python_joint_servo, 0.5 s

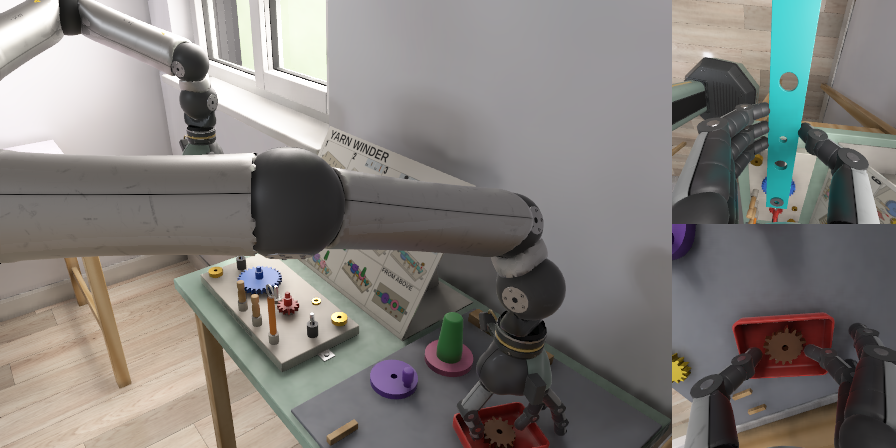R joints 93 31 -129 40 -65 30 121, 664 -452 837, 0 1 -100, 96 -30 0, 48, tips 0 -35 145, 23 79 144, 0 31 147, -23 78 144. L joints 114 47 -125 108 -71 13 -26, 495 285 915, -5 0 -100, 99 11 -5, 30, tips 0 24 145, 23 -23 146, 0 -23 146, -23 -23 146. Torso joints 714. Base. Camera 215 -770 1422, 45 76 -47, 86 -51 -1
right.servo_j([1.621, 0.549, -2.250, 0.692, -1.139, 0.523, 2.117])
right.gripper.move(0.048)
right.move_thumb(0.000, -0.035, 0.145)
right.move_index(0.023, 0.079, 0.144)
right.move_middle(0.000, 0.031, 0.147)
right.move_ring(-0.023, 0.078, 0.144)
left.servo_j([1.994, 0.821, -2.176, 1.886, -1.238, 0.225, -0.452])
left.gripper.move(0.030)
left.move_thumb(0.000, 0.024, 0.145)
left.move_index(0.023, -0.023, 0.146)
left.move_middle(0.000, -0.023, 0.146)
left.move_ring(-0.023, -0.023, 0.146)
torso.move(0.714)
base.move(0.000, 0.000, 0.000)

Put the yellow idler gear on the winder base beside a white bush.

right.servo_j([1.761, 0.667, -2.208, 0.928, -1.220, 0.432, 2.053])
right.gripper.move(0.064)
right.move_thumb(0.000, -0.042, 0.145)
right.move_index(0.023, 0.101, 0.131)
right.move_middle(0.000, 0.039, 0.147)
right.move_ring(-0.023, 0.101, 0.131)
left.servo_j([1.995, 0.822, -2.175, 1.887, -1.239, 0.225, -0.451])
left.gripper.move(0.015)
left.move_thumb(0.000, 0.001, 0.136)
left.move_index(0.023, -0.010, 0.142)
left.move_middle(0.000, -0.009, 0.141)
left.move_ring(-0.023, -0.009, 0.141)
